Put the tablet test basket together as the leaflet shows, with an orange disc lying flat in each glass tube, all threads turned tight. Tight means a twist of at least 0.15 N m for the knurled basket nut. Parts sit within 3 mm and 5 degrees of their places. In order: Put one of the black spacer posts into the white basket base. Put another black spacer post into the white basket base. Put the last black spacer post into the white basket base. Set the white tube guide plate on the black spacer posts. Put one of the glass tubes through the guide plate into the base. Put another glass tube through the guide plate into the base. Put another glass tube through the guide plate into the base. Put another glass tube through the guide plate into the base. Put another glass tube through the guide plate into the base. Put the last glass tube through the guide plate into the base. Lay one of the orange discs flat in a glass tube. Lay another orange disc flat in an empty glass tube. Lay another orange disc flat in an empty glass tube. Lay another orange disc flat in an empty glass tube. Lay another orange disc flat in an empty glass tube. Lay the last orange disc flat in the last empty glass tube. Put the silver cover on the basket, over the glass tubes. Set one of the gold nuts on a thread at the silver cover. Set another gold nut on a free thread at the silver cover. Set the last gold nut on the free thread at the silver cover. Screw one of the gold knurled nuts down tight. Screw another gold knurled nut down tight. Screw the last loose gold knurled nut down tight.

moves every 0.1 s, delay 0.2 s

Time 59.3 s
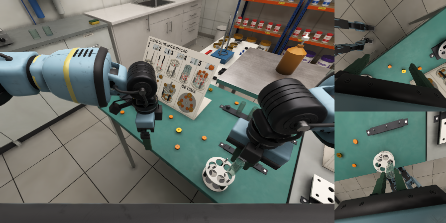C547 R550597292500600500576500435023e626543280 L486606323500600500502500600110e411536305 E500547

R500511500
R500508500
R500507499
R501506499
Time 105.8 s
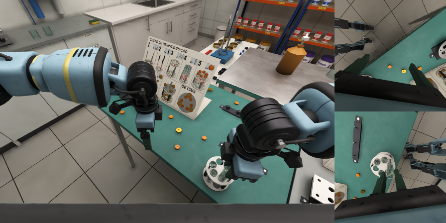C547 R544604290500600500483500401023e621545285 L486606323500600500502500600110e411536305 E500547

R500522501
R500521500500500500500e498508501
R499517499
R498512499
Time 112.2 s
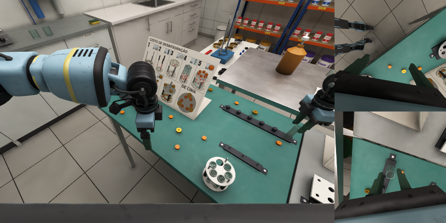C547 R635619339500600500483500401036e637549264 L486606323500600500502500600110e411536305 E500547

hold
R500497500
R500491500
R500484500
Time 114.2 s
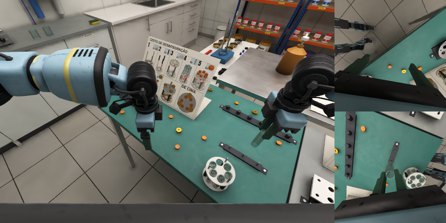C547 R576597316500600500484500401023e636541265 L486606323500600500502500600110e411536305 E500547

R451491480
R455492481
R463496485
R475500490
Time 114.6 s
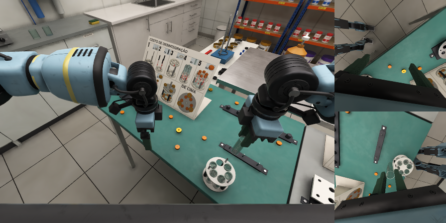C547 R555593307500600501485501401023e628538277 L486605323500600500502500600110e411536305 E500547

R489505496
R498507499
R501506500
hold
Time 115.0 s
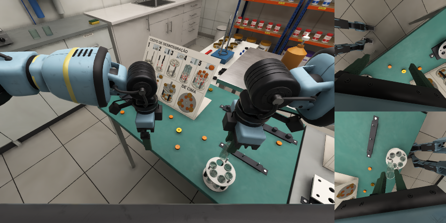C547 R546593303500600500485500401023e621538285 L486605323500600500502500600110e411536305 E500547

R500501500
hold
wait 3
R501506500e501499499
R502512499
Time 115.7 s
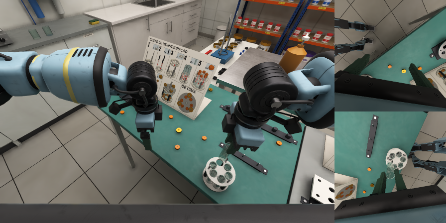C547 R546595303500600500485500401023e621539285 L486605323500600500502500600110e411536305 E500547

R501514499
R500514500
R500511500
R500508500
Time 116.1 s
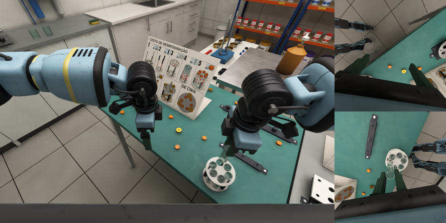C547 R546599303500600500485500401023e621540285 L486606323500600500502500600110e411536305 E500547

R500507500
R499506501
R499504501
hold
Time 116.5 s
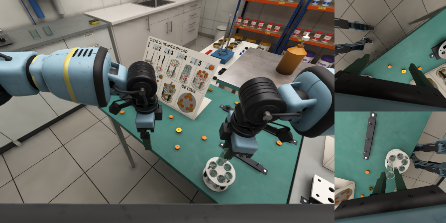C547 R546603303500600500485500401023e621542285 L486605323500600500502500600110e411536305 E500547

R500501500
hold
hold
hold
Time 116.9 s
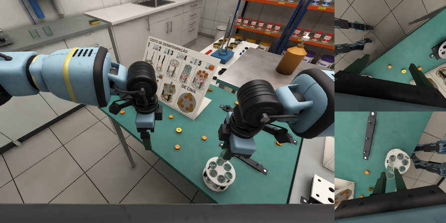C547 R546604304500600500485500401023e621543285 L486605323500600500502500600110e411536305 E500547

R500509500500499499500
R500518500
R500522500
R501521500
R501518500
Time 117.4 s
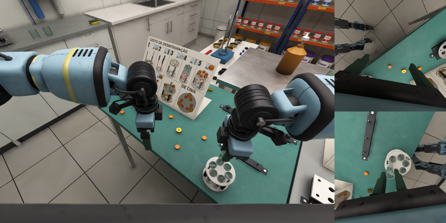C547 R546608304501600500486500401023e620545286 L486606323500600500502500600110e411536305 E500547

R502513501
R502508502
R501504502
R501503501
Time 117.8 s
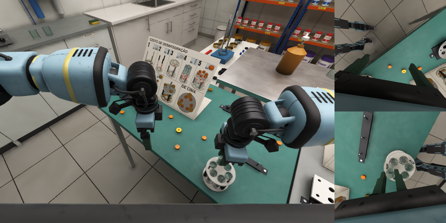C547 R547616304501600500486500401023e620549286 L486605323500600500502500600110e411536305 E500547

R500503500
R500504500
R499505499
R499505499
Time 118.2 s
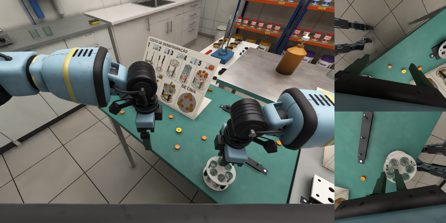C547 R547618304501600500486500401023e620550286 L486605323500600500502500600110e411536305 E500547

R500504500
R500503500
R500503500e499498501
hold
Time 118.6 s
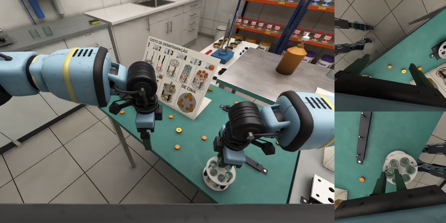C547 R547620304501600500486500401023e620551286 L486605323500600500502500600110e411536305 E500547

hold
R500500500499500500500
hold
hold
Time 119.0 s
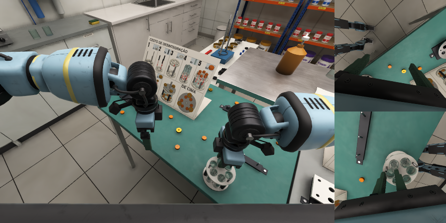C547 R547621304501600500486500401023e619550286 L486605323500600500502500600110e411536305 E500547

R500500500500500500513
hold
hold
hold
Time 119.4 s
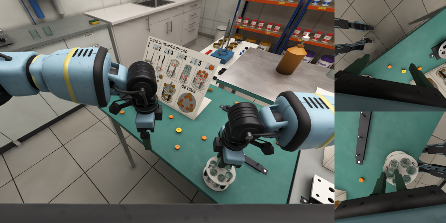C547 R547621304501600500486500401026e619550286 L486605323500600500502500600110e411536305 E500547

R500497500
R500485500
R500473501
R499476510500495500500
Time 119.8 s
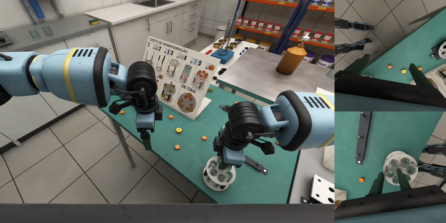C547 R547619304501600499486500401036e619550286 L486606323500600500502500600110e411536305 E500547

R497487519500490500500
R496499528500486500500
R496509533500483500500
R496516535500482500500
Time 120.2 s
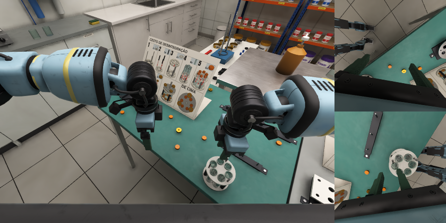C547 R546611310501600500496500400036e619546287 L486605323500600500502500600110e411536305 E500547

R496520534500482500500e484506512
R495525534500482500500e483508512
R495529534501483500500e482512512
R496529530501485500500
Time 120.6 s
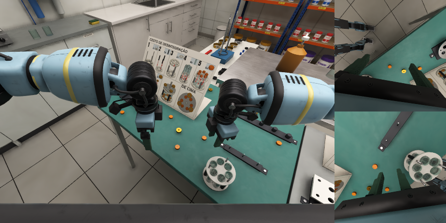C547 R544618325501600499523499403036e613548292 L486605323500600500502500600110e411536305 E500547

R497525525501487501500
R498516517501491501500
R499510508500496500500
R500505504501498500500
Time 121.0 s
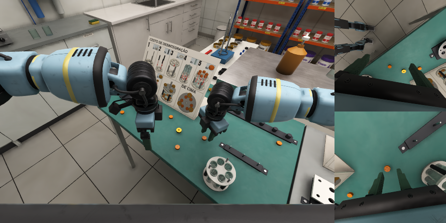C547 R543630337500600500544500410036e605554296 L486605322500600500502500600110e411536305 E500547

R500503502
R500501501500499500500
hold
hold
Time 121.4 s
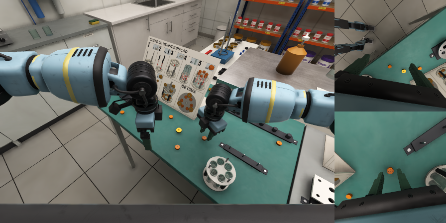C547 R542632339500600500546500411036e603555297 L486605322500600500502500600110e411536305 E500547

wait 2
R499504500
R498508499
R498511499
R500511500
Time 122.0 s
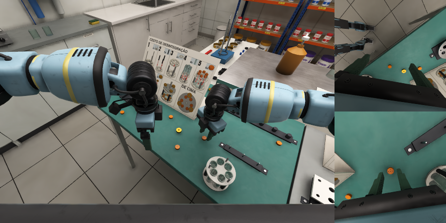C547 R542633339500600500547500412036e603556297 L486605322500600500502500600110e411536305 E500547

R500509500
R500505500
R500502500
hold
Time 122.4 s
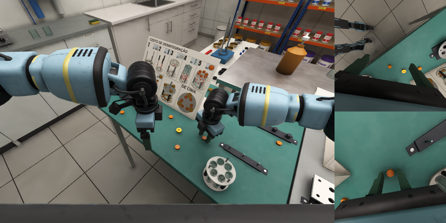C547 R542637339500600500547500412036e602558298 L486605322500600500502500600110e411536305 E500547

hold
R500500500500500500464
hold
hold
hold
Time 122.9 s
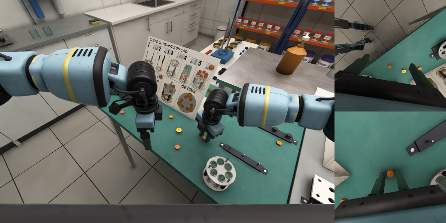C547 R542637339500600500547500412022e602558298 L486605322500600500502500600110e411536305 E500547

R500498500
R500487498
R500475494500498500500
R499468481500494500500
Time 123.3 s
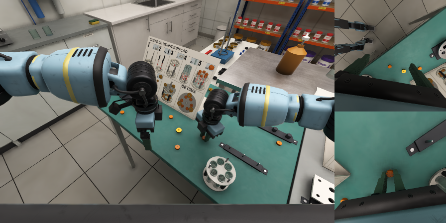C547 R542636338500600500547500412019e602558297 L486605322500600500502500600110e411536305 E500547

R498467466500490500500
R498469457500488500500
R498472453499486500500e516483490
R498473452499486500500e513483491
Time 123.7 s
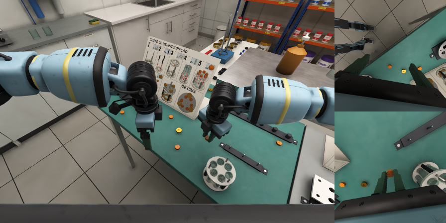C547 R541623328500600501556501417019e608552295 L486605322500600500502500600110e411536305 E500547

R498475453499486500500
R498481460499488500500
R499487469499491499500
R499496482499495499500
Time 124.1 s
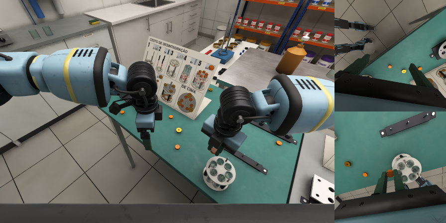C547 R540612308500600501572501431019e614545291 L486606323500600500502500600110e411536305 E500547

R499504494
R500507500
R500505501
R500502500
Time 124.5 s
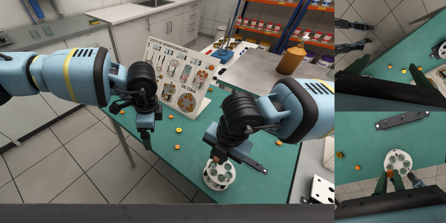C547 R540611301501600500576500435019e615544290 L486606323500600500502500600110e411536305 E500547

hold
hold
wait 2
R500508501
R500515501
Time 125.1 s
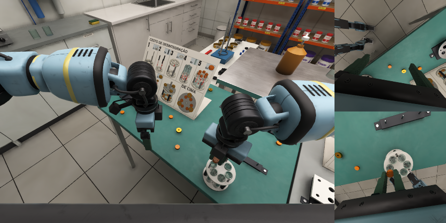C547 R540612302500600500576500435019e615545291 L486606323500600500502500600110e411536305 E500547

R500514500
R500508500
R500506500
R501507500
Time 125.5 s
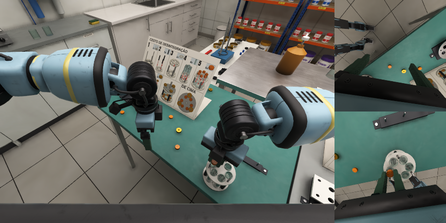C547 R540617302500600500576500435019e614548291 L486606323500600500502500600110e411536305 E500547

R501505500
R500503500
R500501500
hold
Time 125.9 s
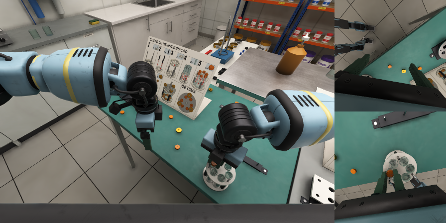C547 R540619302500600500576500435019e614549291 L486606323500600500502500600110e411536305 E500547

hold
R500500500500500501512
hold
hold
hold
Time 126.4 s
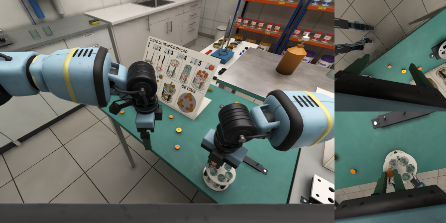C547 R540619302500600500576500435026e615549290 L486606323500600500502500600110e411536305 E500547

R500498500
R500489500
R502479501e502485499
R513477505
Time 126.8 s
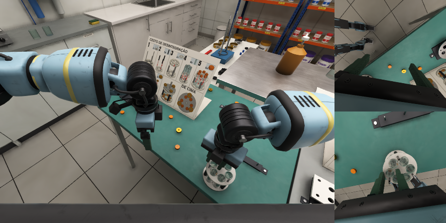C547 R540619302500600500576500435031e615549290 L486606323500600500502500600110e411536305 E500547

R527481510500501499500
R540489515
R548497518500502500500
R551502519500502500500
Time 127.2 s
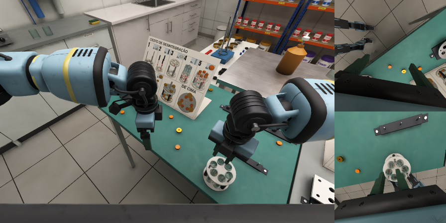C547 R546610304500600500576500435031e620544286 L486605323500600500502500600110e411536305 E500547

R551504519500502500500
R552507520500502499500e519500471
R551511519500502499500e515500475
R549513519500502500500
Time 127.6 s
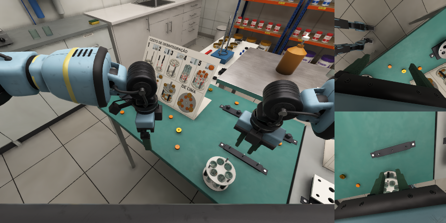C547 R568610312499600500574500433031e632544271 L486605323500600500502500600110e411536305 E500547

R549516518
R549518518500502499500
R548521518
R546523518501502500500
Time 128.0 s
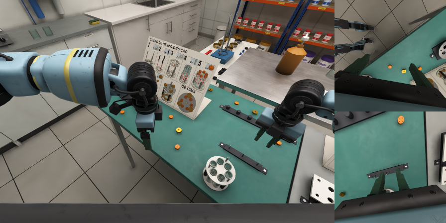C547 R590616320499600500572500431031e638546262 L486606323500600500502500600110e411536305 E500547

R545524517501502500500
R540522514
R532519512500501499500
R520513508e497501506
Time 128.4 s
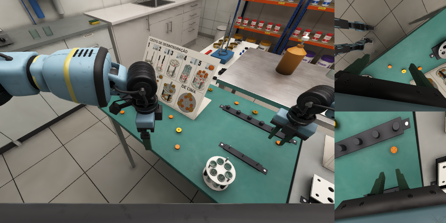C547 R611626328499600500570500429031e639549260 L486606323500600500502500600110e411536305 E500547

R510507504
R505503503
R503503501
hold
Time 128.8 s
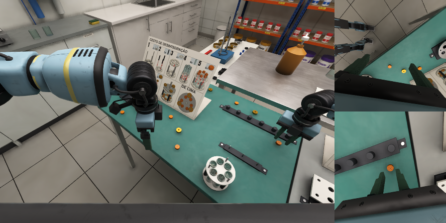C547 R621632332500600500569500428031e638550262 L486606323500600500502500600110e411536305 E500547

hold
hold
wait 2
R500508501
R500516501
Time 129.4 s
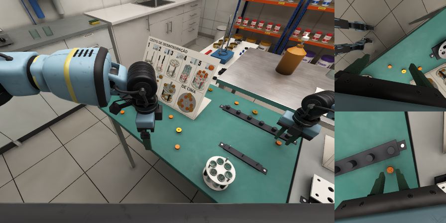C547 R622632332500600500569500428031e638550262 L486606323500600500502500600110e411536305 E500547

R500514501
R501507500
R500503500
hold
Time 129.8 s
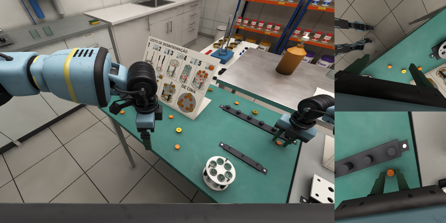C547 R622637332500600500569500428031e637552263 L486606323500600500502500600110e411536305 E500547

hold
hold
R500500500500500500469
hold
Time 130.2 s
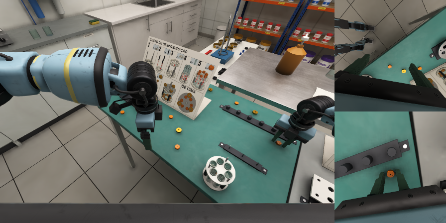C547 R622638332500600500569500428031e637552264 L486606323500600500502500600110e411536305 E500547

hold
hold
R498493499
R495483497
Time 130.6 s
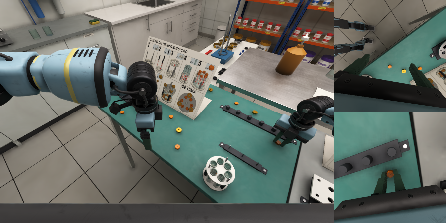C547 R622638332500600500569500428019e637552264 L486606323500600500502500600110e411536305 E500547

R485476492
R470477483500499500500
R459479477
R456481475500499501500
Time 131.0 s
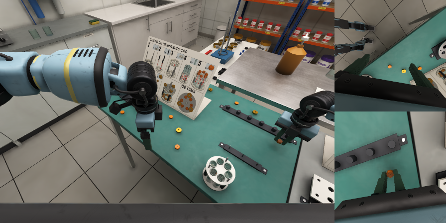C547 R617630330500600500570500428019e638550261 L486606323500600500502500600110e411536305 E500547

R456482475500499501500
R455483475499498500500e500494502
R454485475e498494507
R454486475499499501500e496496510
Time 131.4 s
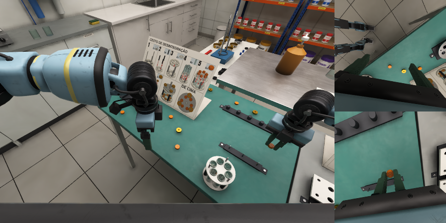C547 R597622319500600501571500430019e640548257 L486606323500600500502500600110e411536305 E500547

R454487474500498501500e493498513
R454490474e491498518
R454491475499499500500e488497524
R454492475499498500500e484498528
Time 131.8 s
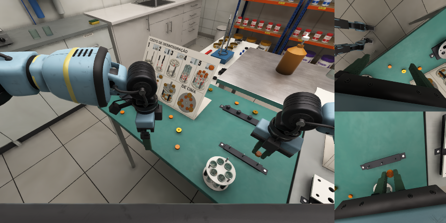C547 R577616307500600501573500431019e638546261 L486605323500600500502500600110e411536305 E500547

R456492476e481499529
R462495478500499501500e481500527
R472498484e484500522
R484499491
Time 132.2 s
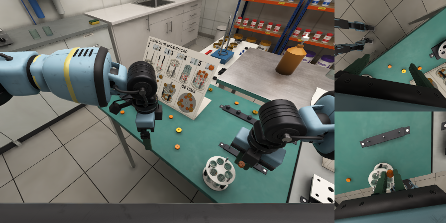C547 R558612297501600500574500433019e631545273 L486606323500600500502500600110e411536305 E500547

R492499495
R495499497499499500500
hold
R499500500500500500500
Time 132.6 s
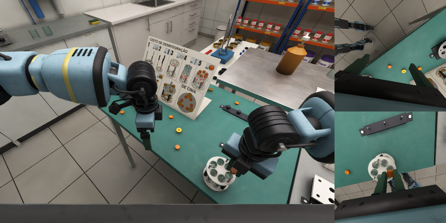C547 R551611292500600500574500433019e626545279 L486605322500600500502500600110e411536305 E500547

hold
hold
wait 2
R500508501
R500516501
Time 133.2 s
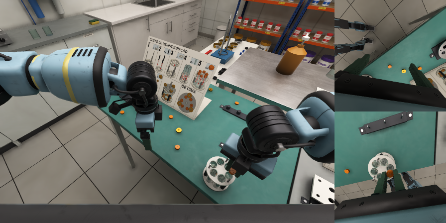C547 R550611292500600500575500434019e625545280 L486605322500600500502500600110e411536305 E500547

R500514500
R500509500
R500507500
R501506499
